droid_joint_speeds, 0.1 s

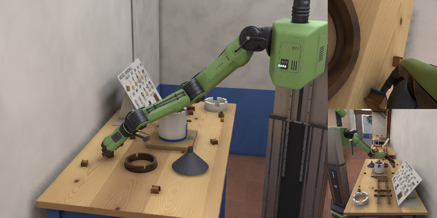R joints 12 42 58 -51 -6, 425 -657 829, -36 -63 -69, 93 -27 -24, 26, tips 15 18 124, 15 75 125, 6 43 74, -10 40 66. Torso joints 776. Base. Camera 1705 534 1643, -77 -54 -34, -57 82 0

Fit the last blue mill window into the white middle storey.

[0.01, 0.00, -0.05, 0.03, -0.01, 0.73, 0.000, 0.000, 0.000, 0.000, 0.000, 0.000, 0.000, 0.000, 0.000, 0.000, 0.000, 0.000, 0.000, 0.000, 0.000, 0.00]
